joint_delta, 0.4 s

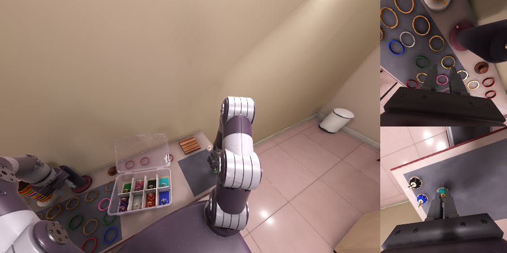R joints 33 19 34 119 -1 8 -26, 289 -340 893, 0 0 -100, 11 99 0, 11. L joints 26 32 17 84 0 47 -161, 465 382 989, -1 0 -100, 71 -71 0, 30. Torso joints 738. Base. Camera 17 -37 1617, 64 -32 -70, -44 -90 0

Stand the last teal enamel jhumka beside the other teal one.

R431391444559505605669490 L500501500499500500500500 B500500500
